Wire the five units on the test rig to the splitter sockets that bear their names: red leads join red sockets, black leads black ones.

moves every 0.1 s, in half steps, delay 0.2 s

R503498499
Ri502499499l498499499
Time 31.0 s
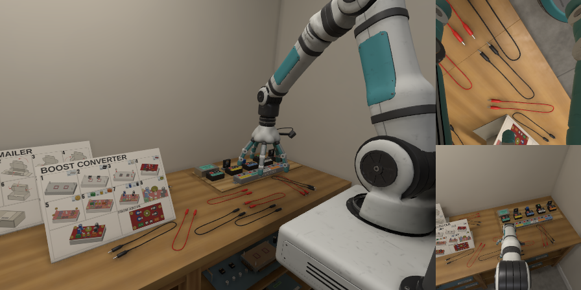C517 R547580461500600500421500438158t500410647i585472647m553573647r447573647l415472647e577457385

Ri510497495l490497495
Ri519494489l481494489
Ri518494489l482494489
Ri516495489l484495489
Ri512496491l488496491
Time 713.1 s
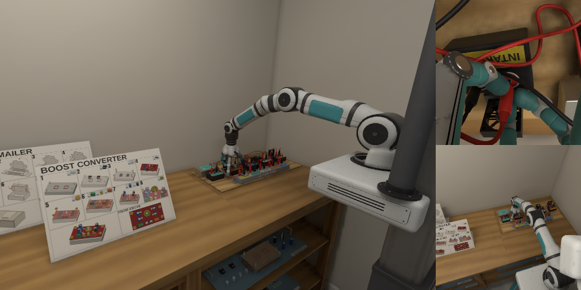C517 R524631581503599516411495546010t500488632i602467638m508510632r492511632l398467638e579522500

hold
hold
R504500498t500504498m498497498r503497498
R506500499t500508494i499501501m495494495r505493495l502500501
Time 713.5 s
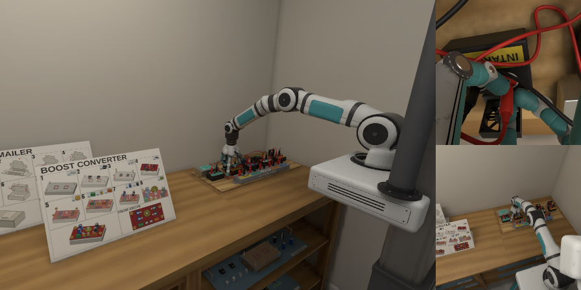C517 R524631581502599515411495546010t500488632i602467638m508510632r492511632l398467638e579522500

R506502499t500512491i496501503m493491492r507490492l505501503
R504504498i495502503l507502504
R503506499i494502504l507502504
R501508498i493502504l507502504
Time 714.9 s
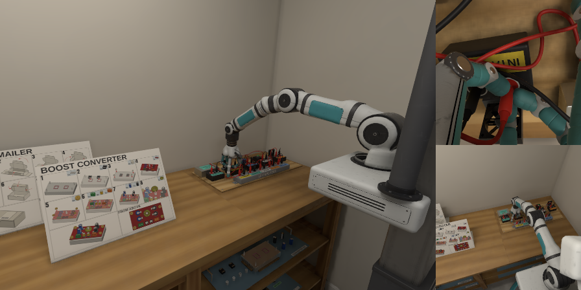C517 R525633580502599515411495546007t500488631i589471645m507509631r493510631l410471645e579523500

Rt500505496i506498497m498498497r502497497l495498497
R503500499t500499499i515495491m501502500r499501500l487495492
Rt500495501i518494489m503505502r497503501l482494489
Rt500494501m503505502r497504501l483494488
R503498499t500495502i511496491m503504502r497503502l487496490
R503494499t500496501i508498494m501502501
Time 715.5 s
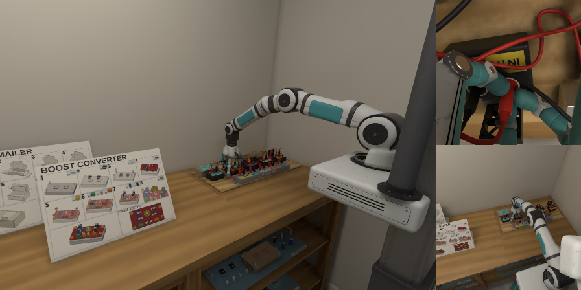C517 R525633580502599515411495546011t500487631i601467638m508510631r492511631l400467639e579523500

R502484501
R503474502r499502501
R503478502r500501500
Rt500502500i501499499r501500500
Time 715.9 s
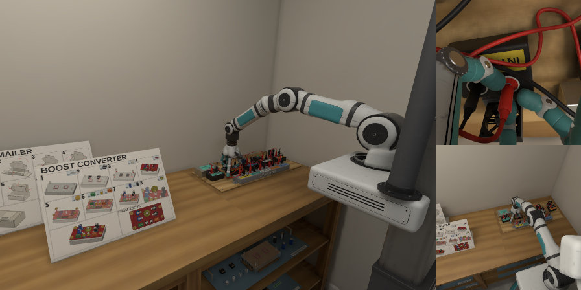C517 R525632581502599515411495546019t500481633i613464629m510514633r490514633l387463629e579522500

hold
hold
Rt500503500i501500499m498497500r502497500
Rt500505500m497496500r503495500
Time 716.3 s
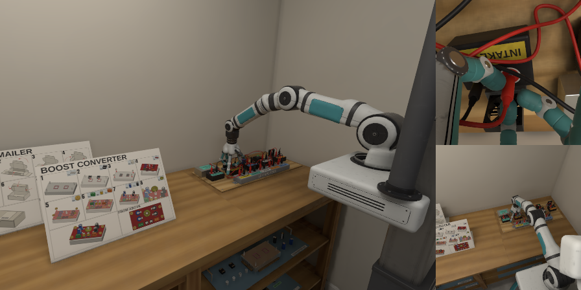C517 R525629581502599515411495546019t500482633i612464630m510514633r490514633l387463629e580521500

Rt500505500m497496500
Rt500505500m497496500r503495500
Rt500500499r504495499
Rt500502498i499500500m499498498r502498498
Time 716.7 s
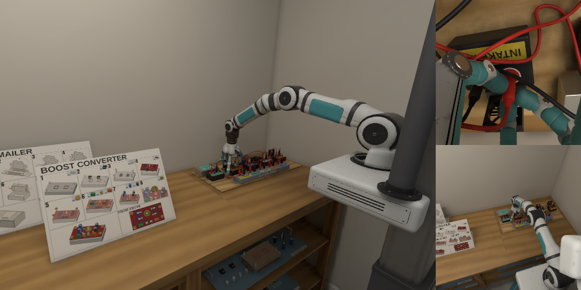C517 R525629581502599515411495546011t500487633i613464629m508511633r492511633l387463629e580521500

Rt500504497i496501503m498497497r502497497l503501502
Rt500505498i494502505l504501504
Ri496501504l504501504
Ri496501503l506502505
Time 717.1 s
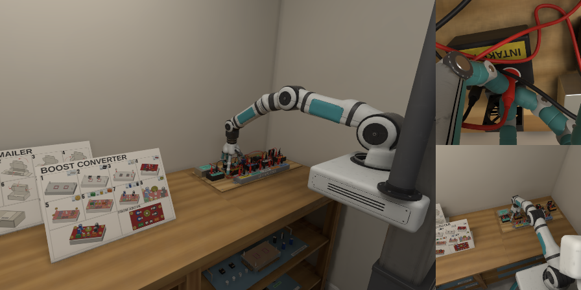C517 R525629581502599515411495546008t500487633i611464630m507509633r493509633l388463630e580521500

Ri495502504l504501503
hold
Ri496501503
Rt500506496m497496497r503496496l496499497
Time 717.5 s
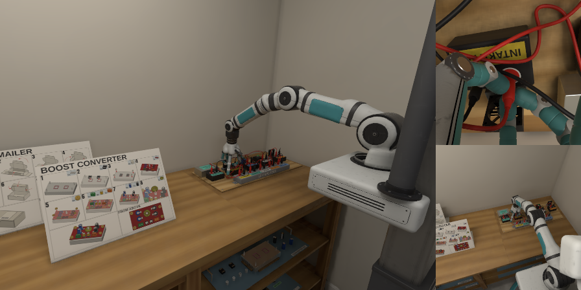C517 R525629581502599515411495546008t500488633i606466635m507510633r493509633l396466637e580521500

Rt500509493i496501503m495493494r505493494l496499497
R503500499t500512491i494502504m493491492r507491492l499500499
R504502498t500512491i494502504r507491492l502501501
Rt500512490i493502504m493490491r507490491l503501502
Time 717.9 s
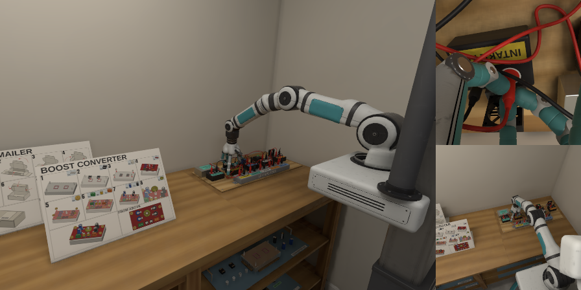C517 R525629581502599515411495546007t500488633i601467638m507509633r493509633l396466637e580521500

R501504498t500513489i494502503m492489490r508490490
R500506500i495502503
R500508500i495502502l498499498
R502508501
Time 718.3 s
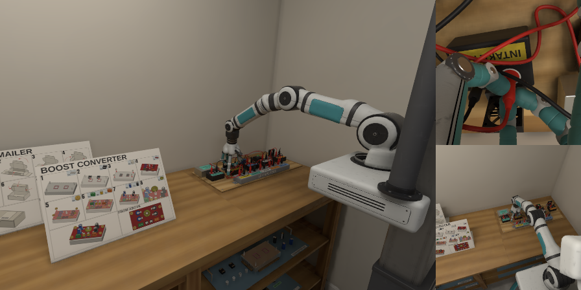C517 R525630581502599515411495546007t500489633i594469643m507510633r494508633l403468642e580521500

R503508499
R503508499
R503508499
hold
